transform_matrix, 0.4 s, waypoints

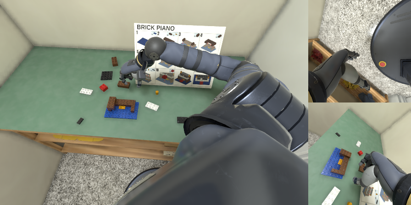R 467 -258 934, -1 0 -100, 86 51 0, 28, tips 15 17 124, 15 77 125, 6 43 74, -10 40 66, -21 39 60. L 32 270 460, -72 -21 -66, -53 -45 72, 96, tips 15 12 123, 21 -106 124, 4 -106 125, -13 -107 122, -28 -104 102. Base. Head -43 58. Camera 100 -48 1436, 39 -36 -85, -69 -73 0
right matrix: -0.515 0.857 -0.006 0.467 0.857 0.515 0.005 -0.258 0.007 -0.003 -1.000 0.934; gripper: 0.028; thumb: 0.015 0.017 0.124; index: 0.015 0.077 0.125; middle: 0.006 0.043 0.074; ring: -0.010 0.040 0.066; little: -0.021 0.039 0.060
left matrix: 0.442 -0.532 -0.722 0.032 -0.872 -0.445 -0.206 0.270 -0.212 0.720 -0.660 0.460; gripper: 0.096; thumb: 0.015 0.012 0.123; index: 0.021 -0.106 0.124; middle: 0.004 -0.106 0.125; ring: -0.013 -0.107 0.122; little: -0.028 -0.104 0.102
base: 0.000 0.000 0.000
head: -0.758 1.012

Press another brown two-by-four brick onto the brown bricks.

right matrix: -0.515 0.857 -0.006 0.468 0.857 0.515 0.004 -0.257 0.007 -0.003 -1.000 0.934
left matrix: 0.442 -0.532 -0.722 0.032 -0.872 -0.445 -0.206 0.270 -0.212 0.721 -0.660 0.460
base: 0.000 0.000 -0.062
